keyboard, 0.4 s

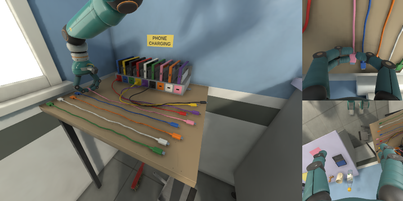R 245 -192 20, 0 100 0, -70 0 72, 126, tips 0 -75 146, 12 74 147, -12 74 147. L -297 238 485, -6 100 4, -52 0 -86, 8, tips 0 15 129, 12 -7 130, -12 -13 130. Base. Head 46 31. Camera 254, 0 52 86, 100 0 0

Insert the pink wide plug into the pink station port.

L> d22 r41 s11 e22 j3 x8
